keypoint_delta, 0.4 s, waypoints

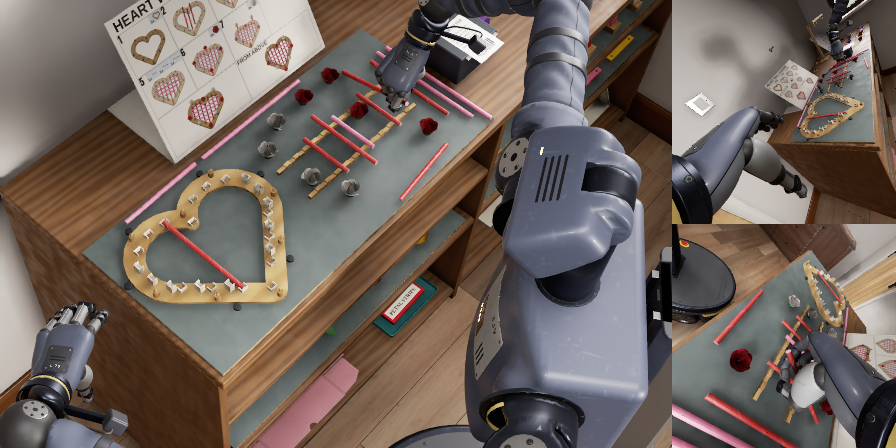R 210 1561 1331, 0 99 12, -58 10 -81, 0, tips 17 42 105, 19 50 107, 7 46 60, -10 44 54, -22 43 50. L -271 1373 685, 8 91 40, -8 40 -91, 96, tips 15 12 123, 21 -106 124, 4 -106 125, -13 -107 122, -28 -104 102. Camera 1621, 5 83 56, 100 -5 0

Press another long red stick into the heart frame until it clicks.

R532519517481499506481498506t501497500i501502500m500499503r500499502l501499502 L500500500
